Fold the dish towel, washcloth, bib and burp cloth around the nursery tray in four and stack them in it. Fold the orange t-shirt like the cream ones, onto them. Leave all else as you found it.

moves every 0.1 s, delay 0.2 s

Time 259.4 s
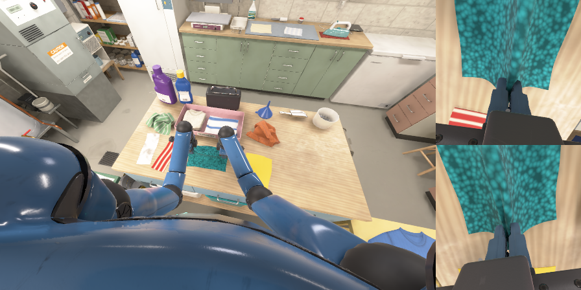C558 R509701349500600500515500599008e538642275 L459701357499600500484500401007e452651278

R500498500
hold
hold
R503493497502501500500 L502492498502500500500
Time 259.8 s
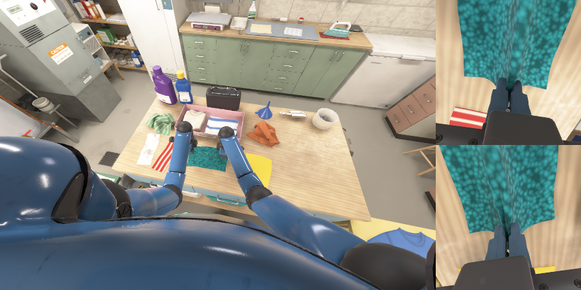C558 R509701349500600500515500599008e538642274 L459701357499600500484499401007e452651278

R505486495503501500500 L505485496504501499500
R505482493504502500500 L506482494504502499500
R505481492505502500500 L506481493504502499500
R505482490505502500500 L506481492505502499500
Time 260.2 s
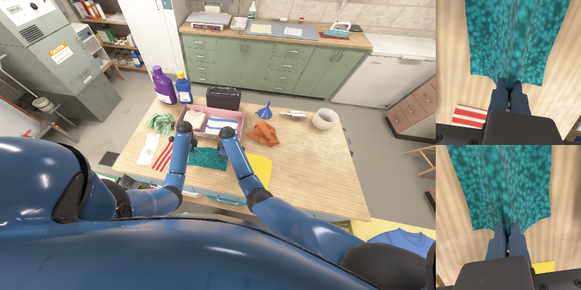C558 R511696347499600504517496598008e540644270 L461695355500600504482504402007e452652275

R504482488506502500500 L505482490506502499500
R502485487506502500500 L503485489506502499500
R501488486506502501500 L500488487506502498500
R498491483506501502500 L498492483505501498500
